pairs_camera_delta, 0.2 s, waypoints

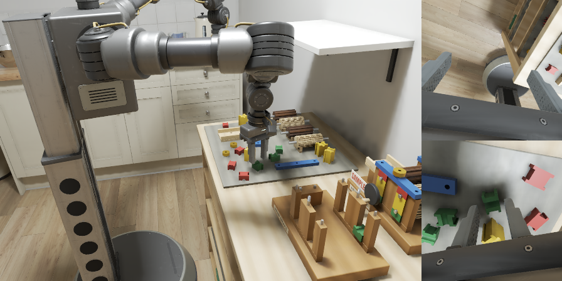R 152 54 1017, 5 89 46, -86 27 -43, 37. L 43 -348 1437, 5 89 46, 31 42 -85, 110. Base. Camera 575, -5 -89 -46

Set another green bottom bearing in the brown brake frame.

R: position x=+1 y=+12 z=+6 | L: position x=+0 y=+0 z=+0 | base forward=+0 left=+0 turn_left=+0.0
